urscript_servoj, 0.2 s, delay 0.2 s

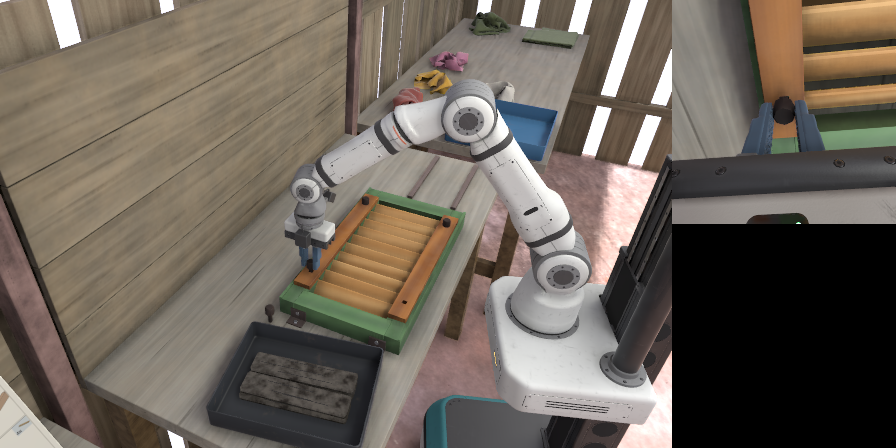R joints 4 32 97 0 51 105, 612 -44 889, -1 0 -100, -95 32 1, 21. Torso joints 426. Base. Camera 447 955 1733, 9 -81 -58, -99 -12 2
servoj([0.0785, 0.5591, 1.6911, -0.0042, 0.8982, 1.8252])
rq_move(207)
set_torso([0.426])
set_base([0.000, 0.000, 0.0000])

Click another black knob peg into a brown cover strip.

servoj([0.0788, 0.5968, 1.7074, -0.0029, 0.8467, 1.8238])
rq_move(255)
set_base([0.000, 0.000, -0.0002])
